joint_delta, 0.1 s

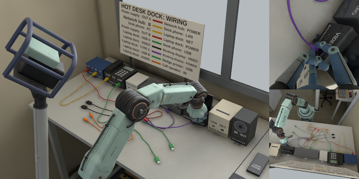R joints 13 24 75 19 53 -25, 640 -83 43, 32 15 -94, 95 3 32, 19, tips 0 28 102, 18 1 149, -3 -5 142. Torso joints 41. Base. Camera -501 -759 1179, 59 56 -58, 65 -76 -7

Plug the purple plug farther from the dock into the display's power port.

R495498505489482531503t500500499i470501487m520506490 B500500500
